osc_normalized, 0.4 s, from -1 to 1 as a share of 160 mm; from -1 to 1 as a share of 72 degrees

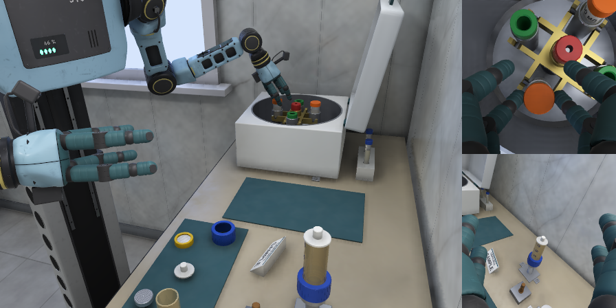R 518 -131 401, 40 91 -10, 89 -36 29, 112, tips 19 -66 131, 19 66 131, -19 66 131, -19 -66 131. L 220 640 203, 27 38 -88, 82 -57 0, 46, tips 19 31 131, 19 -31 132, -19 -22 134, -19 23 134. Base. Camera 903 -361 602, -61 65 -45, 75 66 -5

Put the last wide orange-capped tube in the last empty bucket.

[0.000, 0.000, 0.000, 0.000, 0.000, 0.000, -1.00, 0.000, 0.000, 0.000, 0.000, 0.000, 0.000, 0.000, 0.000, 0.000, 0.000, 0.000, 0.000, 0.000, 0.000, 0.000, 0.000, 0.000, 0.000, 0.06, 0.000, 0.013, 0.000, 0.000, -0.014, 0.000, 0.000, -0.099, 0.011, 0.000, 0.099, 0.010, 0.000, 0.000, 0.000]
